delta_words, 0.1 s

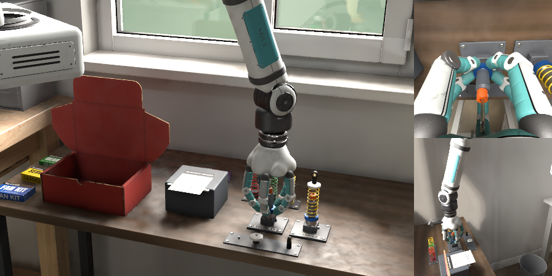R 142 614 1190, 0 100 0, 26 0 -97, 25, tips 0 -21 146, 20 -6 146, 11 17 146, -12 16 146, -19 -7 146. Base. Camera 661, 0 36 93, 100 -1 0

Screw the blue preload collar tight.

R right 0 cw 26 close 15t500507496i489503494m493491495r506490494l512502494
